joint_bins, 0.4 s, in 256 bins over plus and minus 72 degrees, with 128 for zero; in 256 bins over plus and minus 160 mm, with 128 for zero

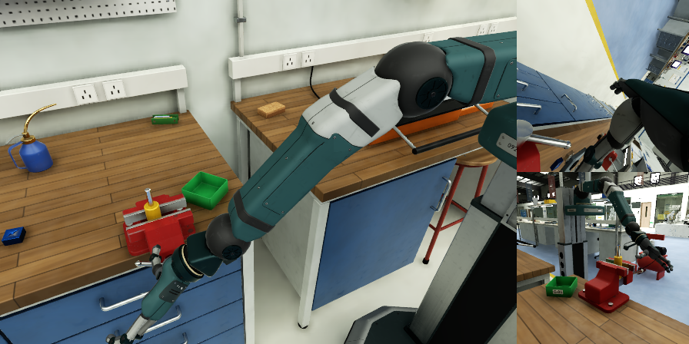R joints 14 84 55 -14 -95, 815 -219 943, 52 -74 -42, 63 67 -40, 96, tips 15 -36 106, 21 130 107, 4 131 108. Torso joints 853. Camera 768 220 1494, -36 -73 -59, -90 44 0

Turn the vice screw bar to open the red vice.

128 129 126 128 128 255 128 128 128 128 128 128 128 128 128 103
